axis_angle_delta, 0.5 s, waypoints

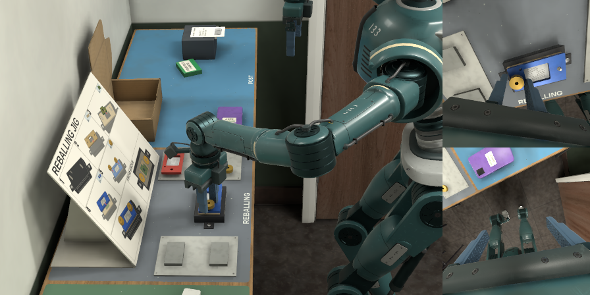R 333 -119 1104, 0 0 -100, 0 -100 0, 110. L 464 343 899, 0 0 -100, -33 -94 0, 33. Base. Camera 105 1565 1929, 21 -80 -57, -97 -23 -4

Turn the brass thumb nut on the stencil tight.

right position: 0.0 0.0 0.1; rotation: 0.21 -0.97 0.13 0.1
left position: 0.0 0.0 0.0; rotation: 0.00 0.00 1.00 29.0
base: 0.0 0.0 0.0
